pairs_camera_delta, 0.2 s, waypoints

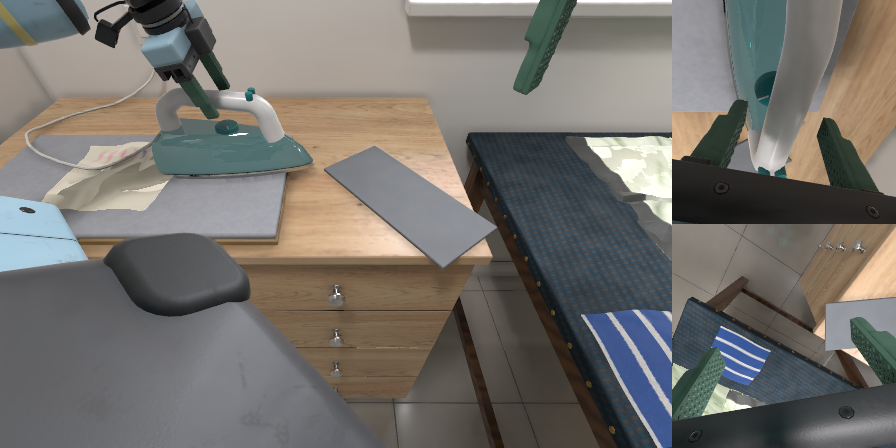R 168 -67 177, 0 69 72, -71 -51 49, 110. L -200 -212 542, 23 51 83, 7 -86 51, 62. Camera 405, 0 -69 -72

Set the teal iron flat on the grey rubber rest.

R: position x=+0 y=+0 z=+0 | L: position x=+3 y=+6 z=+9 rotation rx=+0.1 ry=+0.0 rz=-0.1
